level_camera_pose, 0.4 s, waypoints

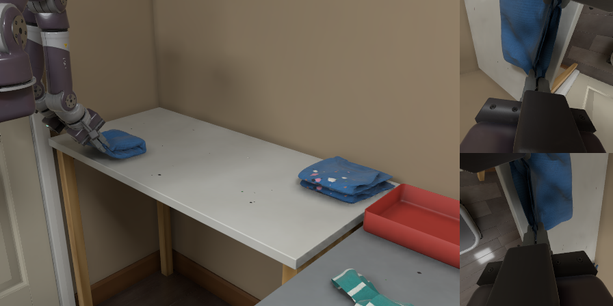R -388 564 1417, 30 80 52, 59 -58 56, 8. L -479 562 1505, 44 80 41, -54 60 -59, 8. Base. Camera 624, 0 38 92, 100 0 0
R403641604530580552559442556008 L380641626544580541446560441008 B500500500

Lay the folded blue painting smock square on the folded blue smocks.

R407618609504599516568486572006 L384617631513599510432516428000
